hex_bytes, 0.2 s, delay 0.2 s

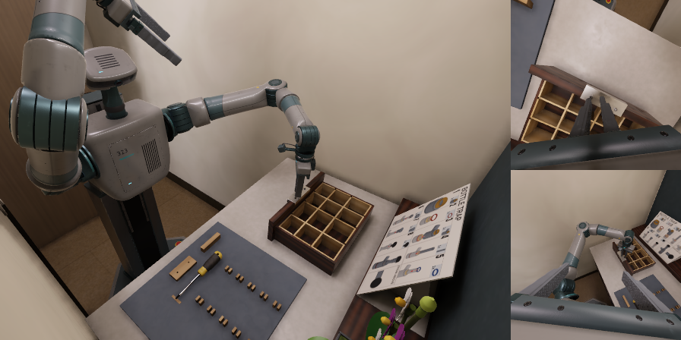R -230 172 777, 54 72 44, 41 24 -88, 128. L 191 712 803, 0 100 0, 9 0 100, 20. Base. Camera 849, 2 60 80, 100 -3 0

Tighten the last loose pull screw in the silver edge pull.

8008008008008008000007AD8158088167F630ED83800800800
